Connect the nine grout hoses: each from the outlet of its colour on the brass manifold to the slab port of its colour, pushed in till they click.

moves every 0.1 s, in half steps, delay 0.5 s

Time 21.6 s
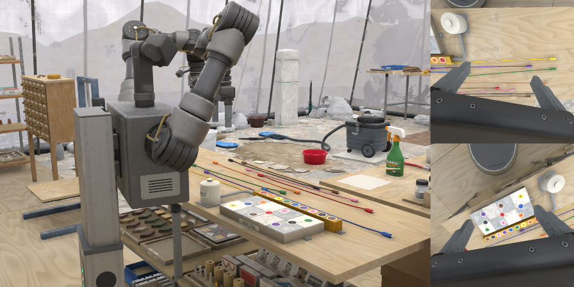C512 R504573671500600500465500594110e515493606 L480574788500600500465500594110e420500763

hold
B495500500
B484500500
B468500499
B455500499
B446500499
B442500499
B444500499
B452500499
B465500500
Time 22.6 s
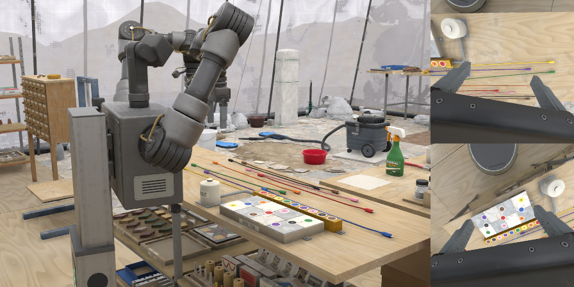C512 R495574668499600500465500594110e504493602 L471574785499600500465500594110e410500759

B480500500
B494500498
B500500492
B501500483
B500500474
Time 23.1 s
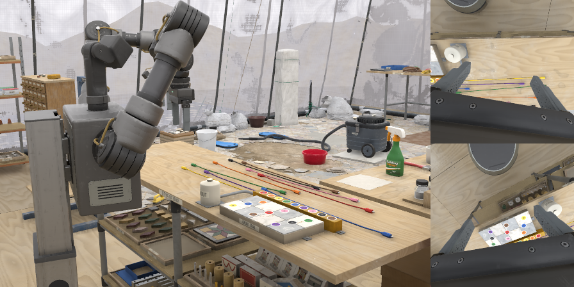C512 R468573658500600500466500594110e479493592 L444573775500600500465500594110e385500750

R496498495 L498496494 B500500465
B500500457
B500500449
L506502499 B500500442
B500500436
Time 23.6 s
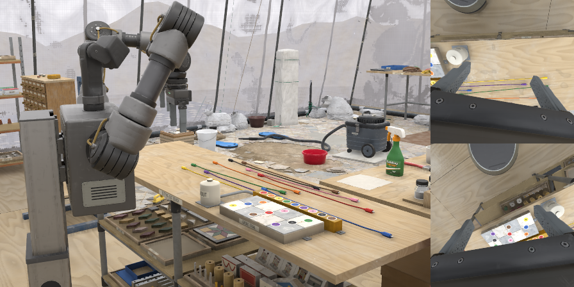C512 R469573655500600500470500595110e476493588 L450574773500600500470500595110e389500750

R501500497 B500500429
B500500425
B500500420
L501498497 B500500418
B500500415
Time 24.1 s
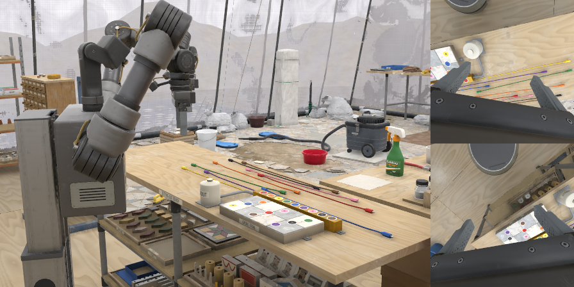C512 R473573642500600500486500599110e470493577 L474574761500600500486500599110e407500750

B500500414
B500500415
B500500416
B500500417
B500500419
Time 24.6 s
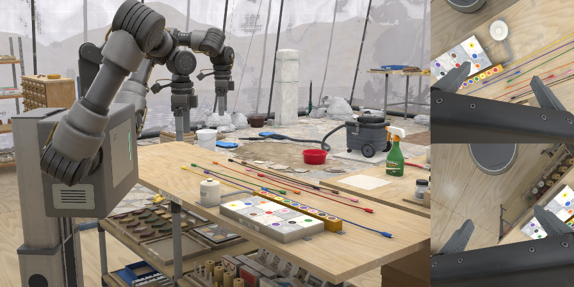C512 R475573619500600500514500599110e455493558 L510574733500600500514500599110e442500742

B500500423
B500500429
B500500434
B500500440
L499500503 B500500447
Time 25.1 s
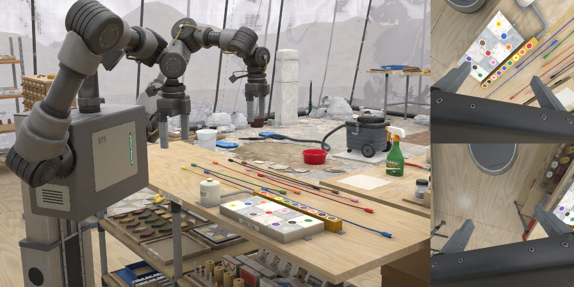C512 R469573593500600500546500589110e427493541 L539574689500600500546500589110e481500717

L499500503 B500500455
B500500463
L499500503 B500500471
R499500503 B500500480
L499500503 B500500490
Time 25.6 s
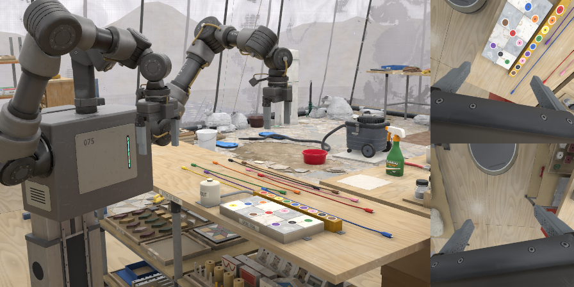C512 R460573577500600500565500576110e407493536 L551574654500600500565500576110e500500694

R502500504 L500500504 B502500499
B506500510
B513500521
B521501532
L504502498 B528501542
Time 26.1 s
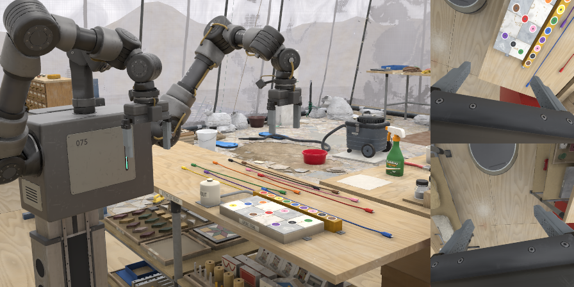C512 R455573571500600500572500569110e399493535 L553574640500600500572500569110e506500685

B534502551
L503502501 B540502558
L502500504 B545503565
B549503571
R503500501 B551504576
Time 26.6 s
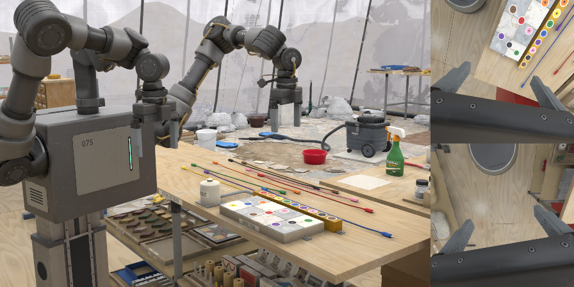C512 R465573571500600500566500575110e412493531 L556574648500600500566500575110e506500689

B554504579
B555504582
B556504581
R501500502 L499500503 B555504582
B554504579
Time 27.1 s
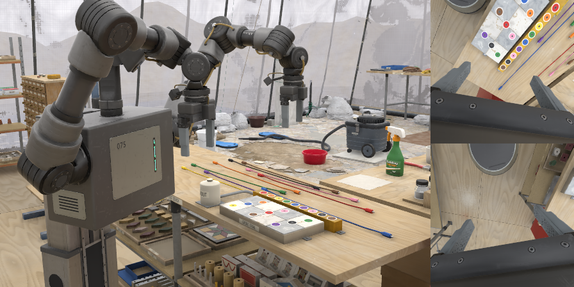C512 R490573574500600500549500587110e443493524 L563574668500600500549500587110e506500696

B550504574
B548504570
B543503563
L497500499 B538503554
B532502546
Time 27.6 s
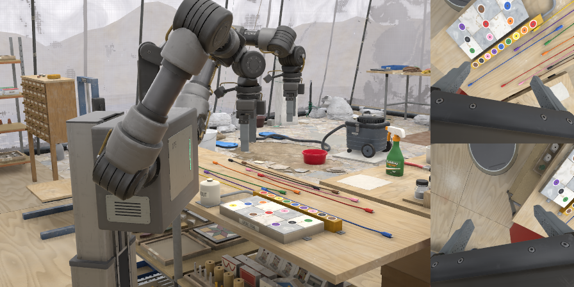C512 R524573587500600500521500598110e493493525 L566574699500600500520500598110e502500708

L498498496 B525502536
B518501526
L498496496 B511501517
R496498495
L498498496
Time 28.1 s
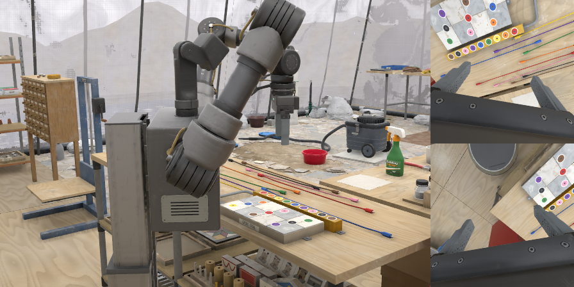C512 R547573604500600500497500600110e534493537 L561574722500600500497500600110e497500717

hold
hold
hold
hold
hold
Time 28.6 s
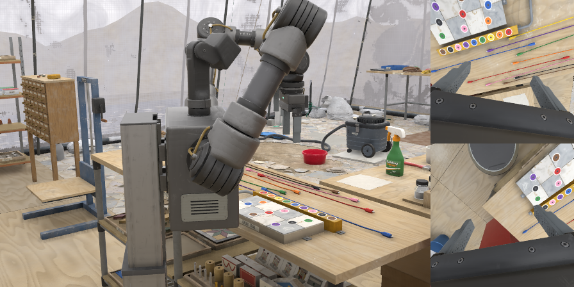C512 R553573609500600500490500600110e546493543 L560574728500600500490500600110e496500719

hold
L501502502500502500460 B500500500
L511518521499510498460
L524534542498520496460
L529542548495536493460
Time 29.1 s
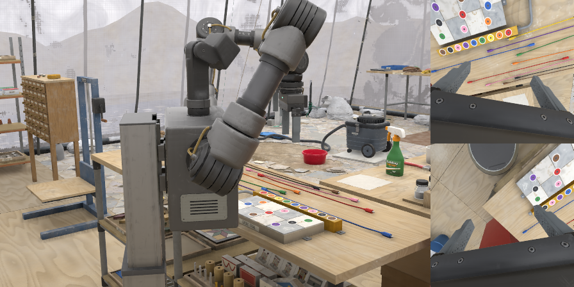C512 R553573609500600500490500600110e546493543 L559574728500600500490500599110e495500719

L528540545494548492460
L523534538495556489460e508532534
L521528533497556488470e506534534
L520526531499556487500
L520528531499556487500
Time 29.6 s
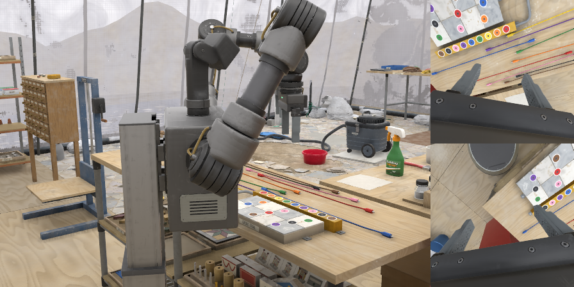C512 R553573609500600500490500600110e547493543 L563579734502600498503502600069e498503722

L520528531501556487500
L517526530500556485500
L514526527500556485500
L510528524502556484500
L508530523502556484500
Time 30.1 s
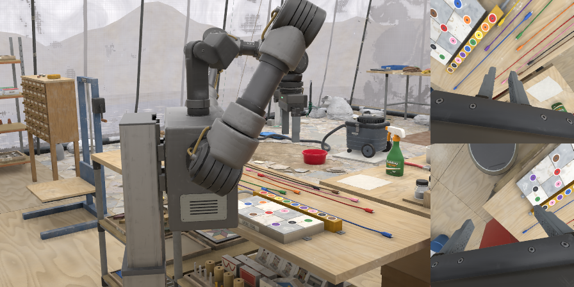C512 R553573609500600500490500600110e547493543 L568587743509599492548502588024e500510729

L504532520504556483500
L497532519504554483500
L493532514505554482500
L487530510505554482500
L483530505507554480500
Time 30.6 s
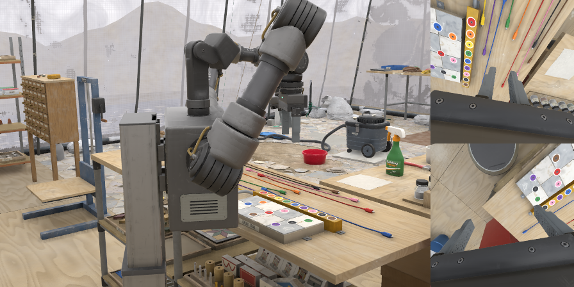C512 R553573609500600500490500600110e547493543 L571593749516598487580495560024e500514733

L481528502508554479500
L478528499508554479500
L476526495508554479500
L473524494508554479500
L475522491510552478500
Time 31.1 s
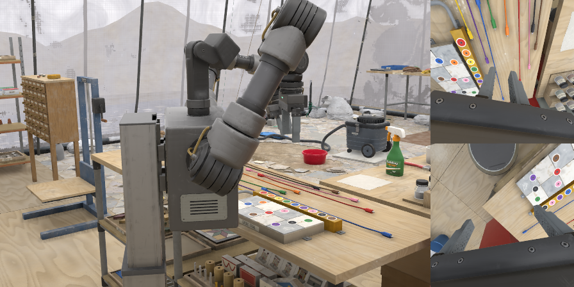C512 R553573609500600500490500600110e547493543 L570600753522596482596481519024e496519737

L472522490512552477500
L472520490512552477500
L472520490512552477500
L474522490514550477500
L474524490513550475500
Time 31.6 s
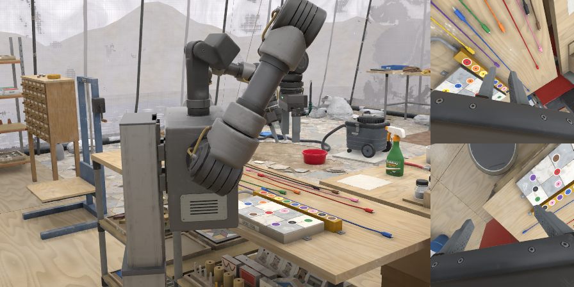C512 R553573609500600500490500600110e547493543 L564607752530592476590464474024e486523741

L475524491515550474500
L475526491515550474500
L475528493517550473500e478506499
L477530492517548473500
L479530492519548472500
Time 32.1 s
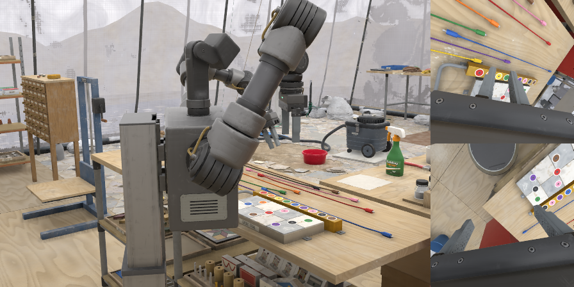C512 R553573609500600500490500600110e547493543 L557613749537588471558453433024e475527743

L481532491519548472500
L482536493519546472500
L484538494518546471500
L487540495520544470500
L489544496521544469500
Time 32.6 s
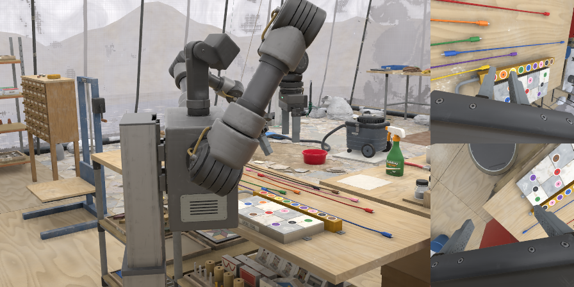C512 R553573609500600500490500600110e546493543 L552620748543583466515456411024e469530743

L492546497521544469500
L494548496521544469500
L497552497523542468500
L499558498522538471500
L500568500515526480500
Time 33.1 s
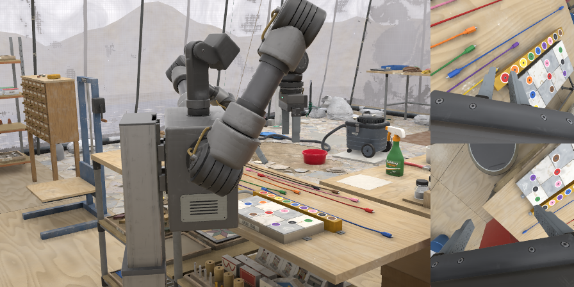C512 R553573609500600500490500600110e546493543 L548628746549578461475470408024e467534745

L500570500507512491500
L499550498503504497500
L499522498
hold
hold
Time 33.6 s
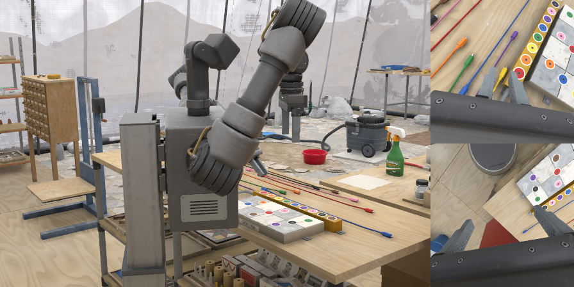C512 R553573609500600500490500600110e546493543 L547643746554572457439498421024e470545750

hold
hold
L504508498497510508488
L505516496496520517500
L506522493494526522500
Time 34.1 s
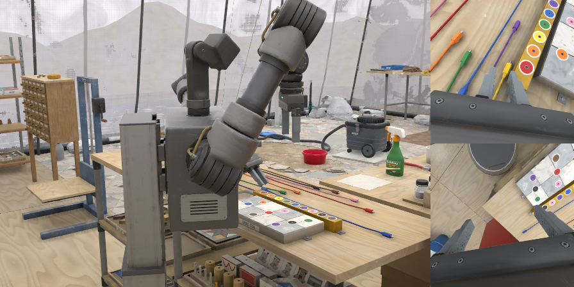C512 R553573609500600500490500600110e546493543 L547649746554572457437500422024e471549751

L506522493494526522500
L507520495494526522500
L504520494496524521500
L502524495497516514500
L498528496
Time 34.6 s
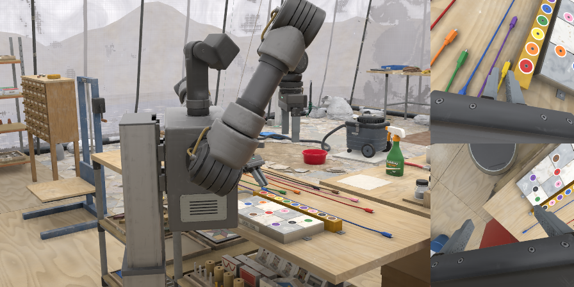C512 R553573609500600500490500600110e546493543 L548652745543575450430493429012e476553753

L498526496
L497522497500500500500
L497514499
L500506500
L508502503
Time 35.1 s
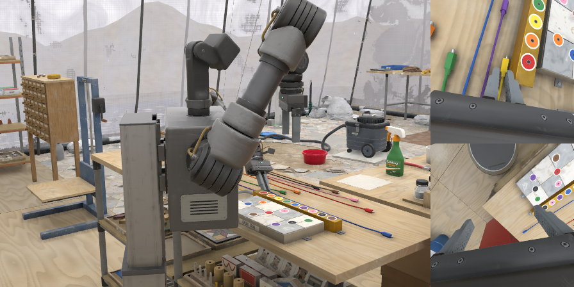C512 R553573609500600500490500600110e546493543 L549657744524578442421481441012e485561755

L514500507
L518500512e520504500
L519500514
L516500513
L516500511
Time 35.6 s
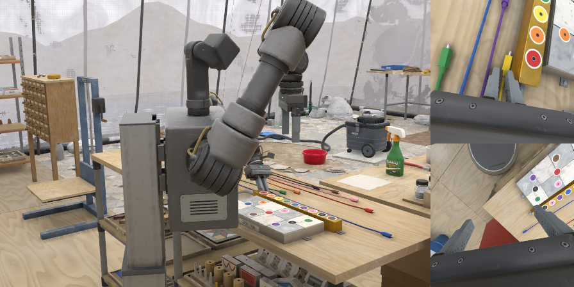C512 R553573609500600500490500600110e546493543 L548661744524578442421481441012e486566755

L506494504
L498484501500500500512
L487470506
L481460517
L485466515
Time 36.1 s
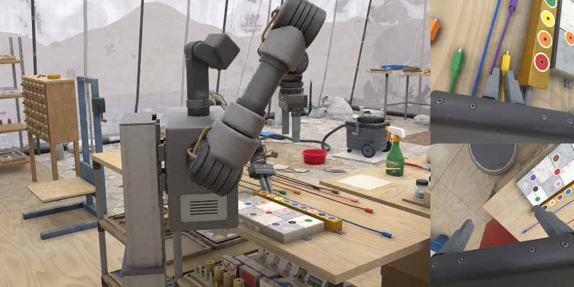C512 R553573609500600500490500600110e546493543 L552661747524578442421480441012e490566755

hold
L496498502500500500500
L500500500
hold
hold
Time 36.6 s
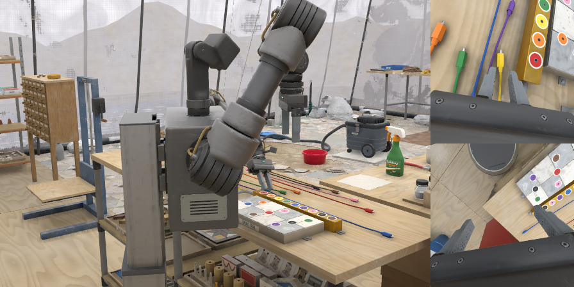C512 R553573609500600500490500600110e546493543 L550655749524578442421481441024e488564755

hold
L504498494497496493500
L510498489496492485500
L514498483492488477500
L515500480491486473500
L515504478490484472500
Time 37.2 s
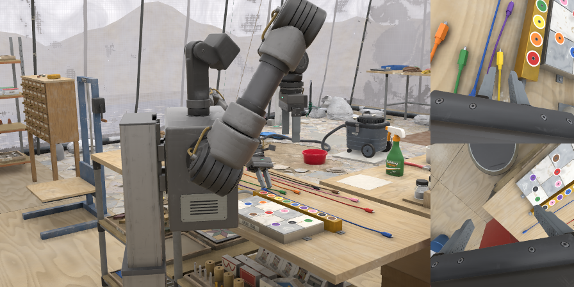C512 R553573609500600500490500600110e546493543 L550654749524578442421481441024e487562755

L515508478490484472500
L515514480490484472500
L514518483490484472500
L513520484492486475500
L507522491494492485500
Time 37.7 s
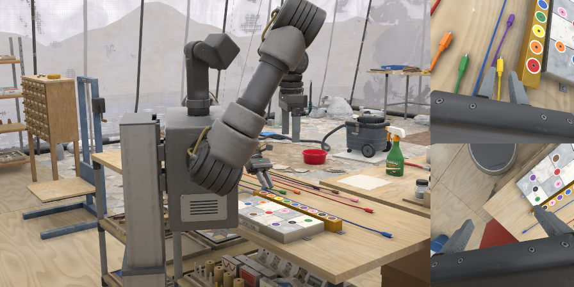C512 R553573609500600500490500600110e546493543 L552654747538571441424488437024e480564755

L503520497
L500516500
hold
L500502500
hold
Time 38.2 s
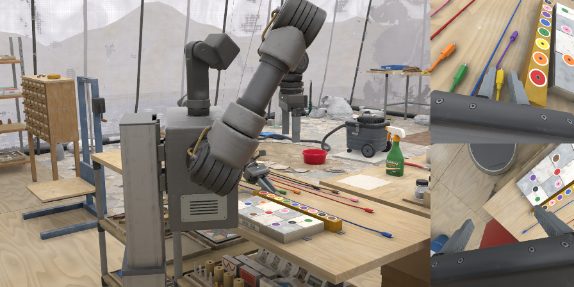C512 R553573609500600500490500600110e546493543 L556657742560555442431499428024e476568755

L500500500500500500476
hold
hold
hold
L499492498
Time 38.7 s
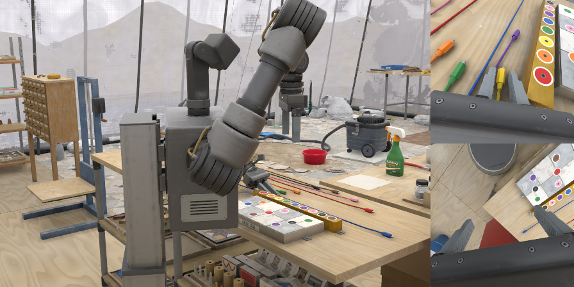C512 R553573609500600500490500600110e546493543 L556660742562553442432500427024e477571755

L499476498
L500454500
L502434499
L502434499
L499458498
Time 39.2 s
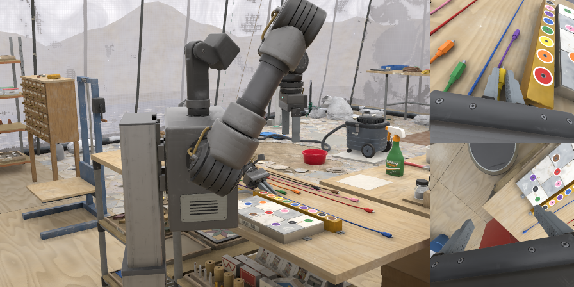C512 R553573609500600500490500600110e546493543 L556660742562553442432500427013e477571755

hold
hold
hold
hold
hold
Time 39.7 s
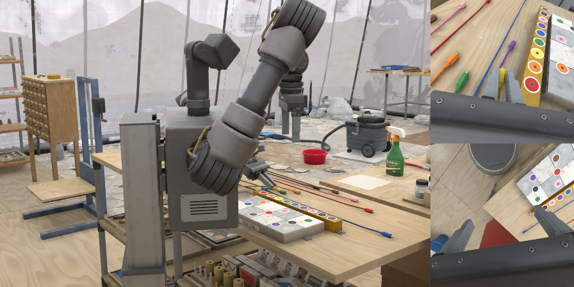C512 R553573609500600500490500600110e546493543 L556648742562553442432500427013e474561754

L499474498495494513500
L497452499488488527500
L496442500484484539500
L495450498481482547500
L495458498482478549500
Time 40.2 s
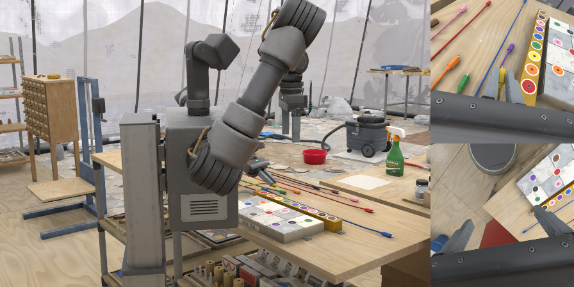C512 R553573609500600500490500600110e546493543 L556648742562553442432499427013e474561754

L497462497483476551500
L497464497483474551500
L496464495485474550500
L496466491486472549500
L499466487489472550500
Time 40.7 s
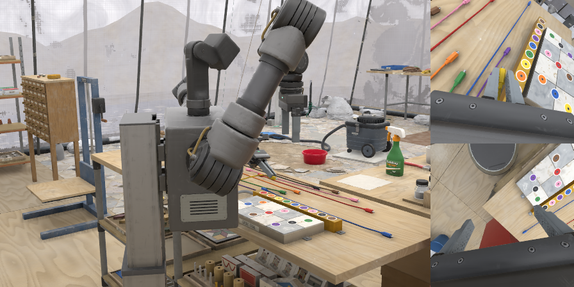C512 R553573609500600500490500600110e546493543 L555639742554561442442478422013e472553752

L500470485489472550500
L501472482491470550500
L500476480493470549500
L500478476495470548500
L503482471495468550500
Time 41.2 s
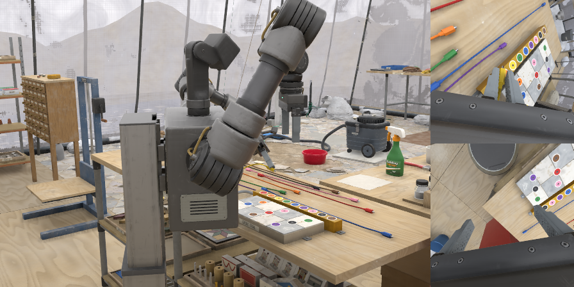C512 R553573609500600500490500600110e546493543 L554630741538573443475449418013e475545750

L504484468497468549500
L505490467499468548500
L505494467501468548500
L507498465503466547500
L506498463505466546500
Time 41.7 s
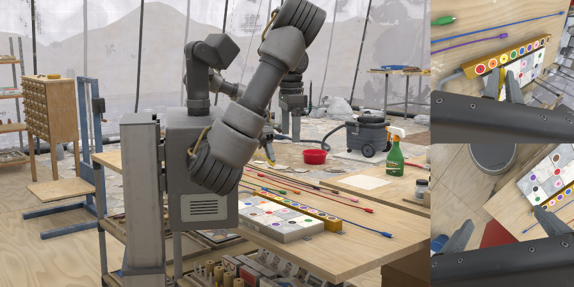C512 R553573609500600500490500600110e546493543 L554624737520581445519442421013e484538748

L505502461507466547500
L507508460507466547500
L507516460509466546500
L507530460510466544500
L509560461509476531500
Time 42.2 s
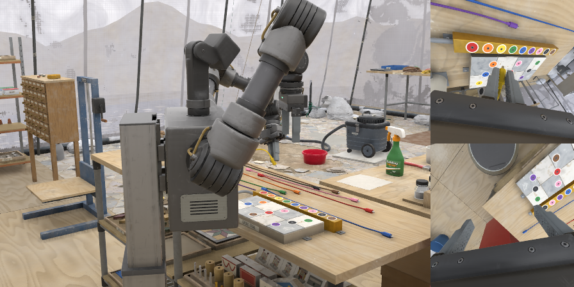C512 R553573609500600500490500600110e546493543 L556621729500586448561459432013e497532745

L510592463504488515500
L507602475
L502590490
L500554500
L498522501
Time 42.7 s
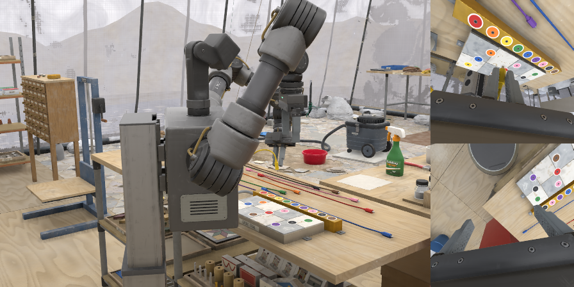C512 R553573609500600500490500600110e546493543 L557626718480585452589495454013e515532741

hold
hold
hold
L501508502
L501516502499500503500
